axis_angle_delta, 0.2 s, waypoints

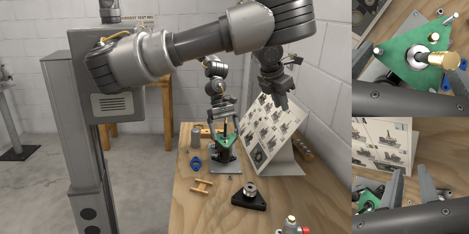R 590 -120 313, 41 11 -91, 26 -97 0, 23. L 462 48 125, 14 -47 -87, -96 -28 0, 105. Base. Camera 155 -852 630, 9 91 -41, 99 -12 -3

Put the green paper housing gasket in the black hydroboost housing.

right position: 0.0 0.0 0.0
left position: 0.0 0.0 0.0; gripper: 11.0
